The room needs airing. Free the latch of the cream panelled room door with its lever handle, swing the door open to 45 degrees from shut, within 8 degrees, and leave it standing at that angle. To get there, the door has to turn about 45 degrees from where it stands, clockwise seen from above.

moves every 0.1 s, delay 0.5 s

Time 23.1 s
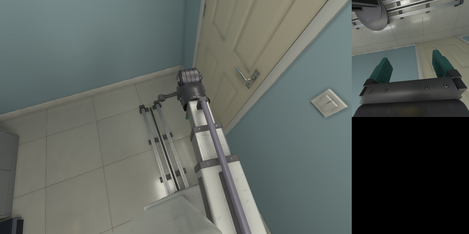C564 R513647333500600500467500594094e517598308

hold
B500505500
B500518500
B500534500
B500548500
B500554500
B500551500
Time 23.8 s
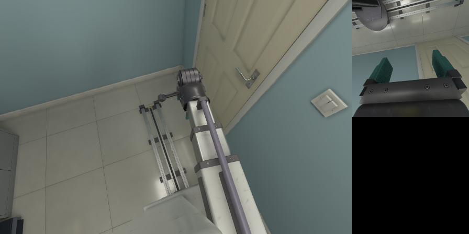C564 R513647333500600500467500594094e517598309

B500541500
B500526499
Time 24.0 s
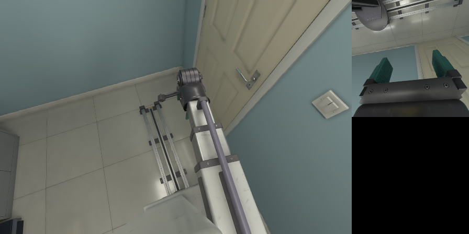C564 R512646333500600500467500594094e517598308

hold
hold
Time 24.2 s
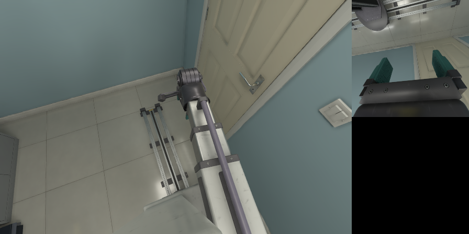C564 R513647333500600500467500594094e517598308

hold
hold
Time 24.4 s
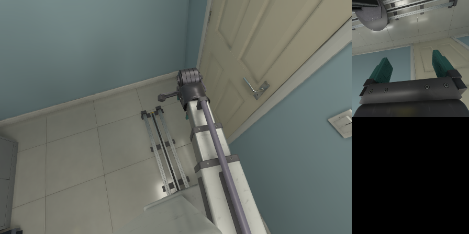C564 R513647333500600500467500594094e518598306

hold
hold
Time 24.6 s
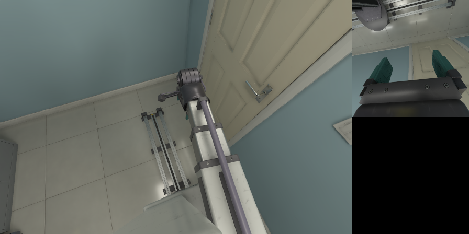C564 R513647333500600500467500594094e517598308

hold
hold
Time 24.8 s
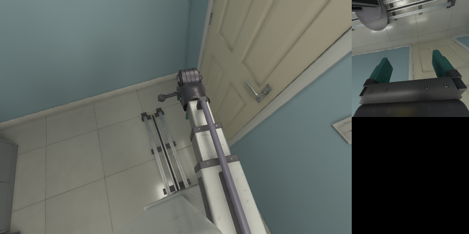C564 R512647333500600500467500594094e517598309

R500503501
R500507500e500507500
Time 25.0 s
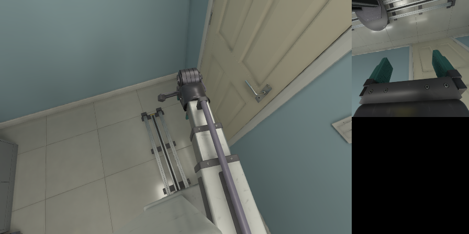C564 R513647333500600500467500594094e517598308

R500511500e500512500
R500515500e500515500
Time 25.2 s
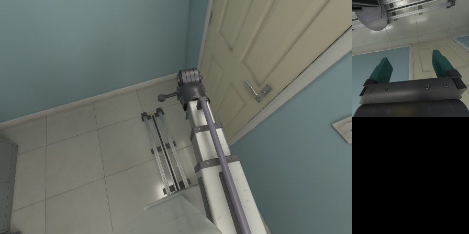C564 R512647333500600500467500594094e517598309

R500519500e500519500
R500524500e500522500
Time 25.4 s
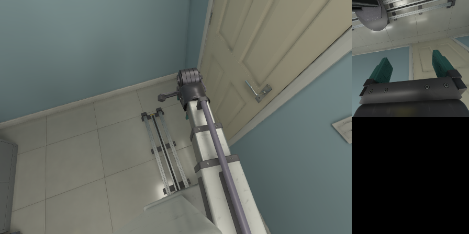C564 R513647333500600500467500594094e517598308

R500528500e500525500
R500531500e500526500
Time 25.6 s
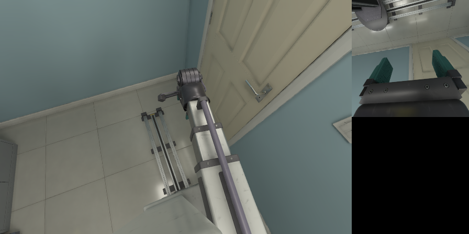C564 R513647333500600500467500594094e517598309

R500532500e500525500
R500531500e500525500
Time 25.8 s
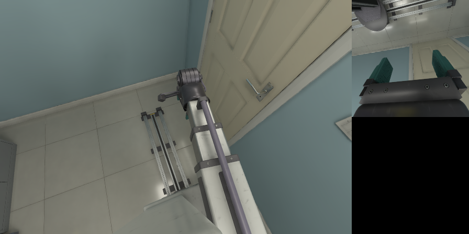C564 R513647333500600500467500594094e517598309

R500532500e500525500
R500531500e500525500
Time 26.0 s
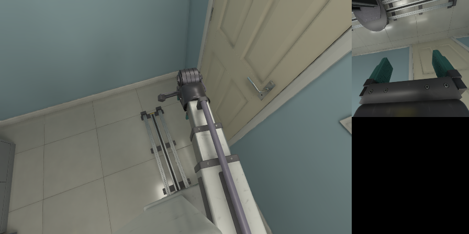C564 R513647333500600500467500594094e517597309

R500532500e500525500
R500532500e500525500
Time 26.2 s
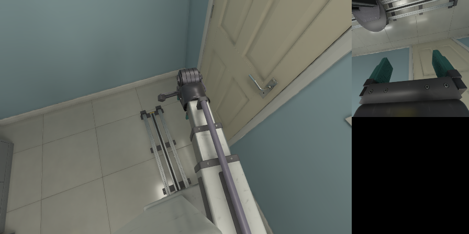C564 R513647333500600500467500594094e517597308

R500532500e500525500
R500532500e500525500
